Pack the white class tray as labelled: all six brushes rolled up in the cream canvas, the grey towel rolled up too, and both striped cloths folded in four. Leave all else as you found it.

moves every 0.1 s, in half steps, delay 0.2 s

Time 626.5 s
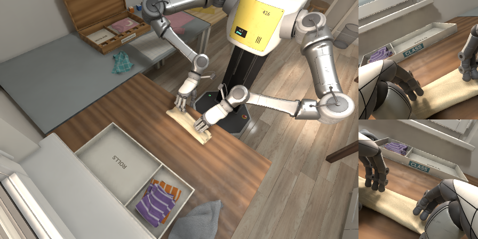C556 R520686392510596475428490432043t514521634i525581635m506581635r489581631e472609478 L536686368475596512572511568043t514479634i525419635m507419635r489419631e651627352

R503498503 L504498506
R504498506 L508498507
R504498506501500498500 L508500509501500498500
R504500506 L508500509
R504500506 L508498509501500498500
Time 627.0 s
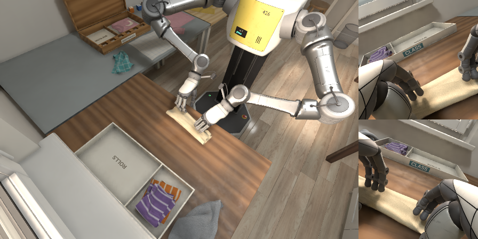C556 R521685392511596475428490432043t514521634i525581635m506581635r489581631e472609479 L537686369475596512572510568043t514479634i525419635m507419635r489419631e652627352

R504500506503500499500 L508498507
R504500506 L508498507503500499500
R506500506 L508500509
R506500506 L508500509
R504498506501500498500 L508498509501500498500e496492499
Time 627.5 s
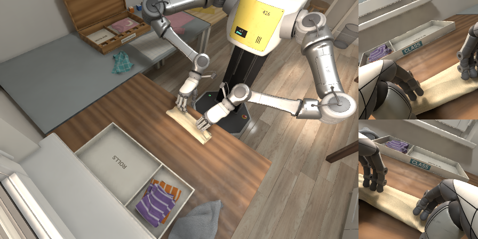C556 R522686393512596476428492431043t514521634i525581635m506581635r489581631e472609478 L539686370476596514573508568043t514479634i525419635m507419635r489418631e653627352

R504498506 L508498509
R504500506 L506498508
L504498506
hold
hold
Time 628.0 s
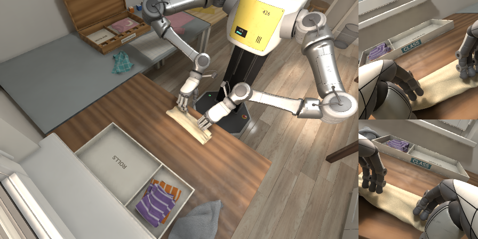C556 R523686394512596476428492431043t514521634i525581635m506581635r489581631e472609479 L540686372477596514573508568043t514479634i525419635m507419635r489418631e654626352

hold
R501500503503500499500 L503500505503500499500
R501504503503500497500 L506502508503500497500
R499506502503500497500e501494496 L506502506503500497500
R499504502503500497500 L504504506503500497500
R501504503503500497500 L504506506501500496500
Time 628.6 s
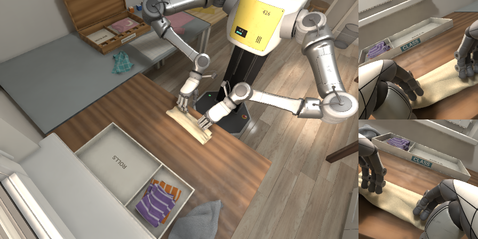C556 R523687395514597478427495431043t514521634i525581635m506581635r489581631e472609478 L541687373479596516573505569043t514479634i525419635m507419635r489418631e654626352

R501506503 L504506506
R501506503501500498500 L503506505503500499500
R503506503 L503508503503500499500
R503506503503500499500 L503506503501500498500
R503504503503500499500 L504504506501500498500
